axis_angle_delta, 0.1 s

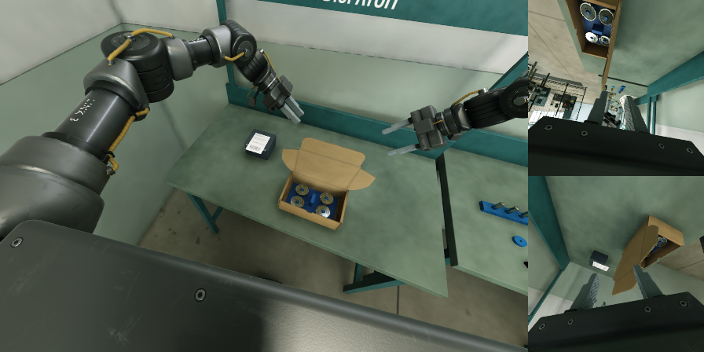R 625 -267 294, 11 63 -77, -86 -32 -39, 61. L 647 27 321, -13 -76 -64, 99 -17 0, 30. Base. Camera 120 16 728, 55 13 -82, 23 -97 0

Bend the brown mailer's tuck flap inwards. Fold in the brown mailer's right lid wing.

right position: -0.2 0.1 -4.9
left position: 0.0 0.0 0.0
base: 0.0 0.0 0.0
